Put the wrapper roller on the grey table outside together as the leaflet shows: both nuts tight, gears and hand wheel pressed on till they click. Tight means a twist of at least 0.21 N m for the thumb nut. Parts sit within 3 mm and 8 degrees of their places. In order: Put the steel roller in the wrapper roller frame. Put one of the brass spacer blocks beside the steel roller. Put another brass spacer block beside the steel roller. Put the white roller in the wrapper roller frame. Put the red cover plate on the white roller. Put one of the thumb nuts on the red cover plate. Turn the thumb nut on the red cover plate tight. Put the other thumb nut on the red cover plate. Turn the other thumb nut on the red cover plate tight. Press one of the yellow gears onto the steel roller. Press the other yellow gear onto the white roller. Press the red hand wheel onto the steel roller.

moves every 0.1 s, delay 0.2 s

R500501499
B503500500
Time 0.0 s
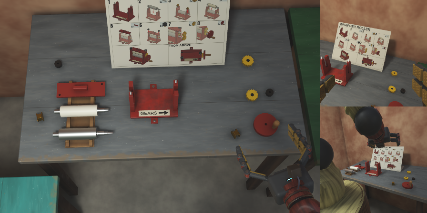C568 R572761334477537590594486530132e533653243

B510499500
R500501501 B520499500
B529498500
B536498500
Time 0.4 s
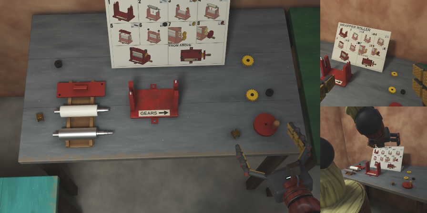C568 R571761338477537590594486530132e532653247

B542497501
B545497501
B545497500
B542498500
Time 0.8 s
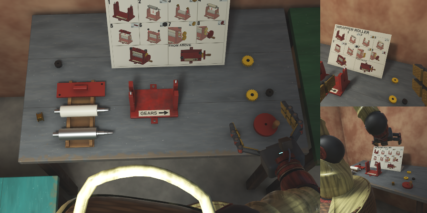C568 R568761355476537590594486530132e529653264

B537498500
B530498500
B522499500
B512499501
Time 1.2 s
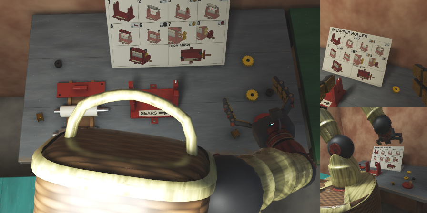C568 R565761371477537590594486530132e526653280

hold
hold
hold
hold
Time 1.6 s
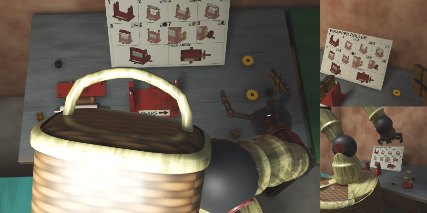C568 R564761374476537590594486531132e525653283

R495503499498498500460
R489506498496494499460e496501496
R481510498493490498460
R474513497491486497500
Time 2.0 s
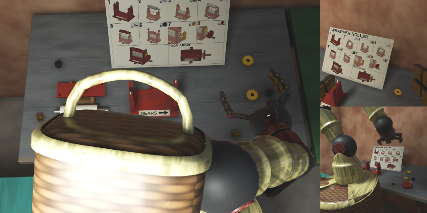C568 R562762373473540588593486534132e525653282

R472514496490484496500
R472515494490484496460
R474514492490484495460
R475514489490483495460
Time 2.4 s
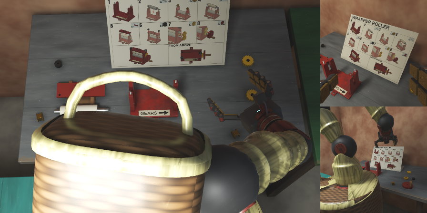C568 R552767373460551576584488552120e525653281

R477513488491483495460
R478513488492483495460
R480513488492483494462
R482512487492483493500
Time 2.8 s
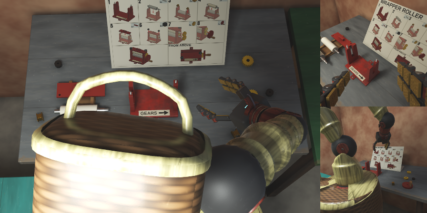C568 R540773368447566554566491575080e528651281

R484512486493483493500
R485511486494482493500
R487511486495482493500
R489510487495483493500
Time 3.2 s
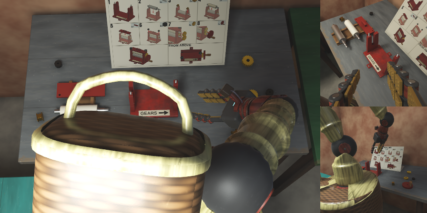C568 R533778363444576532544494590051e530651282

R490510487495483493500
R491510487496482492500
R492510488497482492500
R493509489497482493500
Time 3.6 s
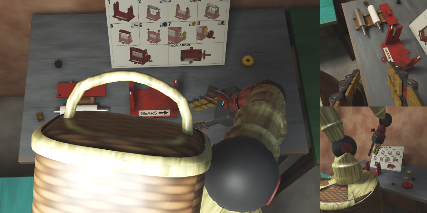C568 R528782358446583515522497597051e532650283

R494509490497482493500
R495509491497482493500
R496509492498482493500
R496509493499482493500
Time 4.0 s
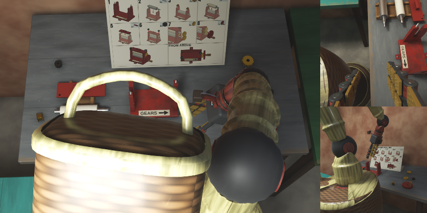C568 R525786354455589497495501600051e534650286

R497509494499482493500
R497508495499481494500
R497508496500481494500
R497509497500482494500
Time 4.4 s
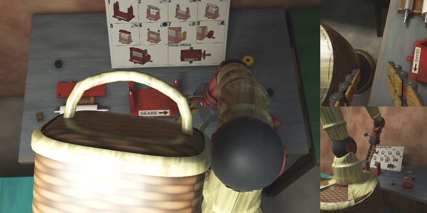C568 R523790351469593483466506594051e535650292

R496508498500482494500
R496508499500481494500
R496509499500481494500
R496509500501482494500
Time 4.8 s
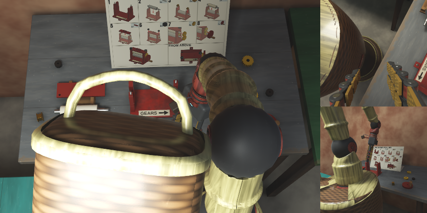C568 R521793351484596476442510581051e534651297

R495508501501482495500
R495508501501483495500
R497505501501489497500
R500502500
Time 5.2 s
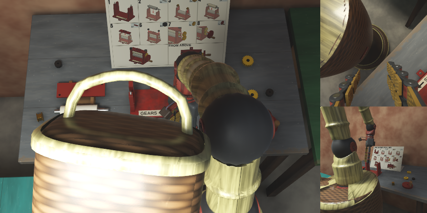C568 R519797352499597474424516563051e531652302

hold
hold
hold
hold
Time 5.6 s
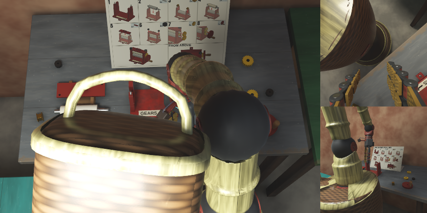C568 R519797352500597475422516560051e531652302

hold
R501501498
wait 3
R497504501500492498500
R494508503500484495500
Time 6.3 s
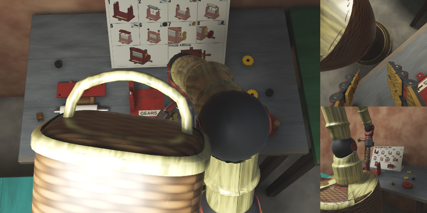C568 R519797352500597475422516560051e531652302

R492510504501481494500
R492509504502481495500
R492509504501481496500
R491509504501481495500
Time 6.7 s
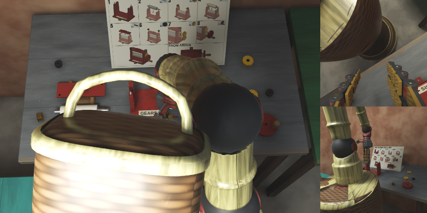C568 R516800353512596477412521542051e527653307

R489509505502481495500
R488510505502481495500
R488510505502481496500
R487510506502481496500
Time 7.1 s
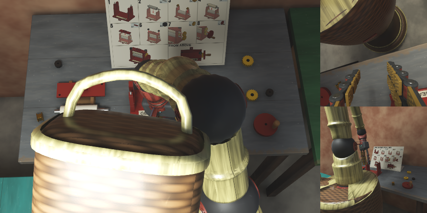C568 R511804355526595484406528517051e521655312

R486510506502481496500
R484510506502481495500
R483510505502481495500
R482510505503481496500
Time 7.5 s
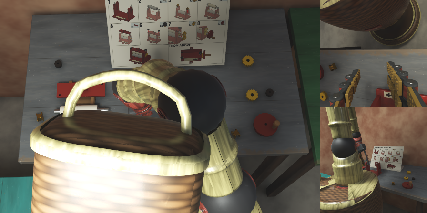C568 R505808358536593495407535490051e513658315

R482511504503482496500
R480510504503482496500
R479510505503481496500
R478511504503481496500
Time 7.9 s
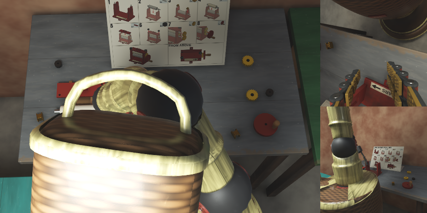C568 R498811360542591507414542470051e506660316

R476511503504481496500
R475511502504481496500
R474511501504481496500
R473510501505481496500
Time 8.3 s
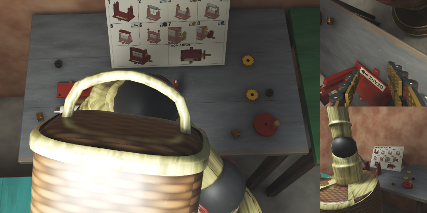C568 R486816362544586525431551448051e494666315

R472511499505481496500
R470511498505481497500
R469511497505482497500
R468510496506482497500
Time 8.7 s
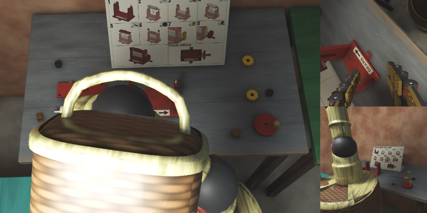C568 R476820363541581541449558436051e486670313

R467511493506481497500
R465511491506481498500
R465510490506481499500
R464510488506481499500
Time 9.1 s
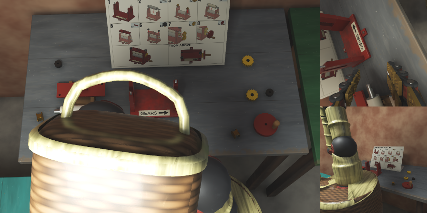C568 R461825361532575557471566431051e476677308

R463510486507481499500
R465510484507483499500
R473508487505487500500
R483505491503491500500
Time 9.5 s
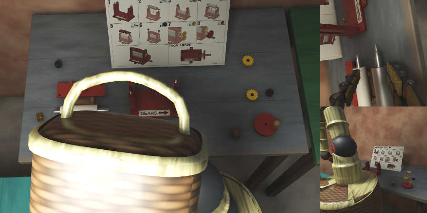C568 R443829356515567573494574433051e466686298

R493502496501495500500
R499501498
hold
Re495500499
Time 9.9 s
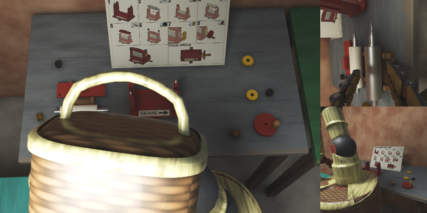C568 R437831353507564576502577436051e464688295

hold
hold
hold
hold
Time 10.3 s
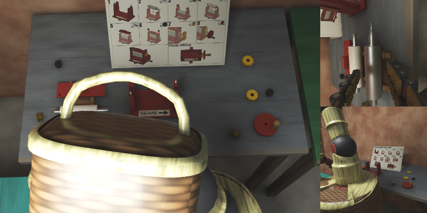C568 R437831352507564576502576435051e464688295

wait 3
R499505508
R497510516501500501500
R498515521
R499516520
R501514517
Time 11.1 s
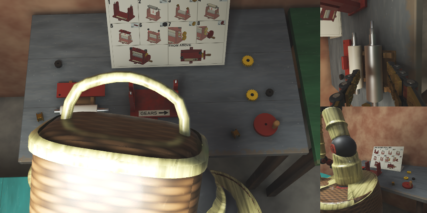C568 R436834357507564577501577436051e462692300

R502510512500500501477
R502506505
R502504501
R501502499
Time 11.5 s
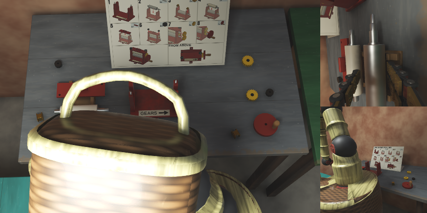C568 R436839364507564577501577436051e460696304

hold
hold
hold
hold
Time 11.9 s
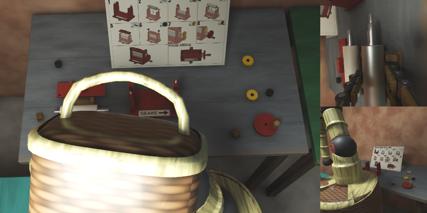C568 R436840364506564577501577436039e460696304

hold
R501492500
R502483500
R507468502501500500500
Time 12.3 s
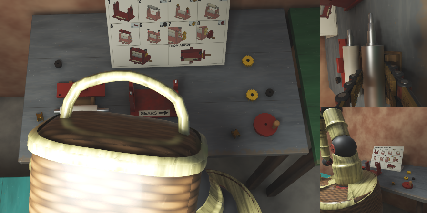C568 R436840364506564576501577436038e460695304

R514457505502500500500
R522454510
R529457513502500500500
R534461516
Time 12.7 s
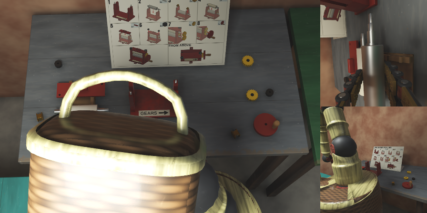C568 R440826366506564577501577436038e472682303

R535463517503501500500
R538467518503501500500
R540470518
R543474519502500500500
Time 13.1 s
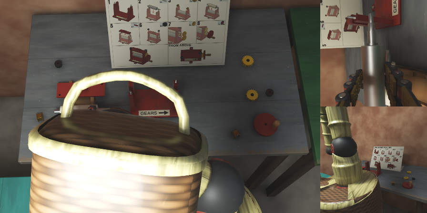C568 R454810373506562578501578438038e490670304

R544477521503501500500
R546483521
R546487522503501499500e527491502
R547494522e522496506
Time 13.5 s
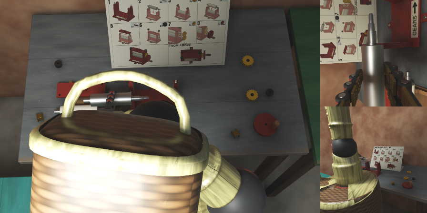C568 R472800381505560580501580439038e508664304

R547502521502501500500e518501508
R544513519502501500500
R538519517
R524521510502500500500
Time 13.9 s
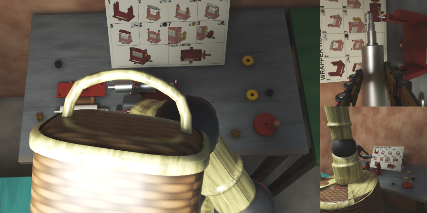C568 R489799390506559581502581441038e515663306

R510518503
R502510499
hold
hold
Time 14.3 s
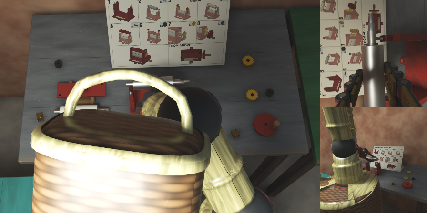C568 R500807395506557582502582443038e515669312

hold
R501506500501501500500
R502514500
R502517499
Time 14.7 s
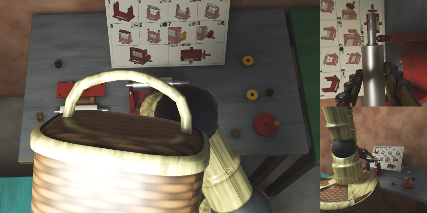C568 R500809395506557582501582443038e514670314

R501515499500500501500
R501514498
R501514499
R501509499
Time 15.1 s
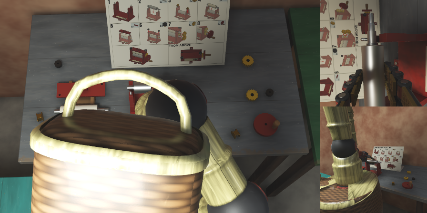C568 R500816395507557582501582443038e510675319

hold
hold
hold
hold
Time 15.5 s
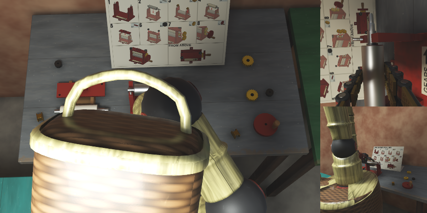C568 R500818395507557582501582443038e509677321

R501511499
R501523499
R501531499
R501528499
R501519499
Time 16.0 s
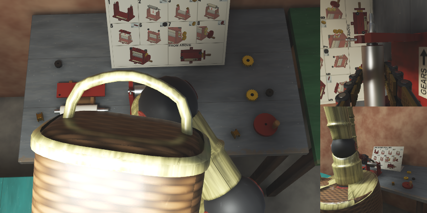C568 R500825395507557582501582443038e505685326

R500511499500500500513
R501503499
R501499499
hold
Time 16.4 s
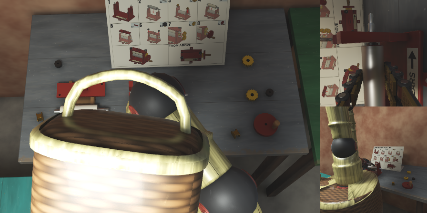C568 R500832395507557582501582443038e502690330

hold
hold
hold
hold
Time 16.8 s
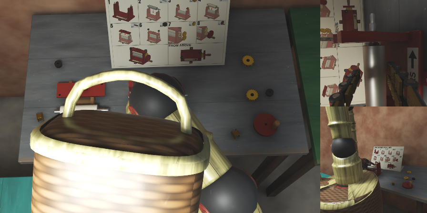C568 R500832395507557582501582443052e502689329

hold
R501496493
R500490485
R498481472499501502500
R496476464497503504484
